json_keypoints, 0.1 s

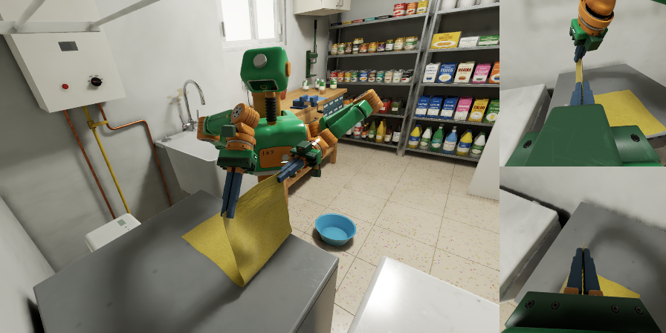R 557 -169 205, 66 -26 -70, -40 -92 -3, 2. L 429 -36 200, 63 -76 -14, -77 -63 -3, 2. Camera 951 -117 510, -89 1 -46, 6 99 -9
{"right": {"points": [477.5, -137.7, 288.4, 561.7, -159.3, 204.9, 552.9, -179.5, 204.2]}, "left": {"points": [353.3, 55.7, 217.2, 420.3, -42.9, 199.7, 437.2, -29.1, 200.3]}}

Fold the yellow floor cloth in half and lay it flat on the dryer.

{"right": {"points": [479.4, -139.6, 270.5, 563.6, -162.8, 187.6, 555.6, -181.2, 187.0]}, "left": {"points": [351.7, 58.5, 201.5, 419.5, -39.4, 183.5, 434.9, -26.7, 184.0]}}
